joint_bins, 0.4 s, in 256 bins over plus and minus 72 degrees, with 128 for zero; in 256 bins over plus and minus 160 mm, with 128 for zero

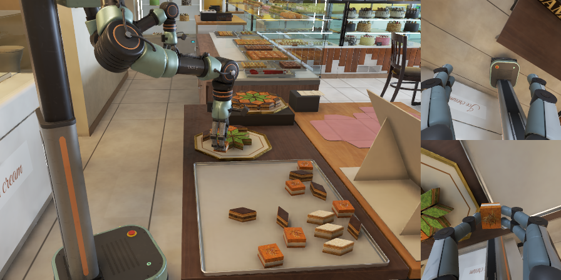R joints -20 40 100 39 -78 143, 318 -429 81, 0 0 -100, -72 -69 0, 30, tips 0 -23 145, 12 24 146, -12 23 146. L joints 7 -4 108 -5 -115 89, 436 218 202, 0 0 -100, 0 -100 0, 126, tips 0 75 145, 12 -74 147, -12 -74 147. Torso joints 945. Base. Camera -223 -1297 546, 46 79 -41, 87 -50 1

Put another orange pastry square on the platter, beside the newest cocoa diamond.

138 88 135 90 108 151 31 128 128 128 128 128 128 128 128 128 128 128 128 128 128 128 255 128 128 128 128 128 128 128 128 128 128 128 128 128
